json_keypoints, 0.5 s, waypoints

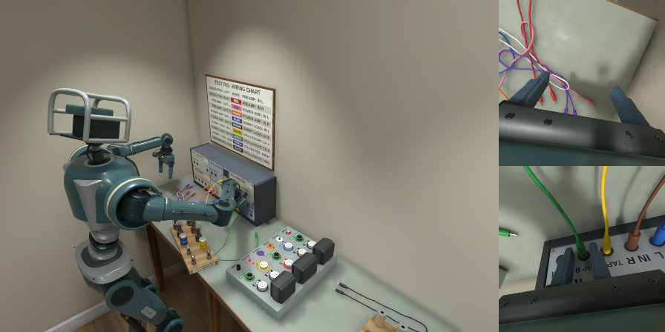R 616 -124 865, 40 -3 -91, 6 100 0, 25. L 460 394 958, -21 -1 -98, -2 100 0, 98. Base. Camera -244 -1115 1779, 60 66 -44, 73 -68 -2
{"right": {"points": [567.1, -121.3, 974.2, 614.4, -147.0, 864.6, 617.0, -101.7, 864.5]}, "left": {"points": [485.1, 394.7, 1075.8, 459.2, 453.1, 958.2, 461.5, 334.9, 958.4]}, "base": [0.0, 0.0, 0.000]}

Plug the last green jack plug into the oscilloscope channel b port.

{"right": {"points": [503.1, -115.9, 1108.7, 547.4, -142.0, 997.9, 550.0, -96.7, 997.6]}, "left": {"points": [485.1, 394.3, 1075.7, 459.2, 452.8, 958.1, 461.6, 334.6, 958.3]}}
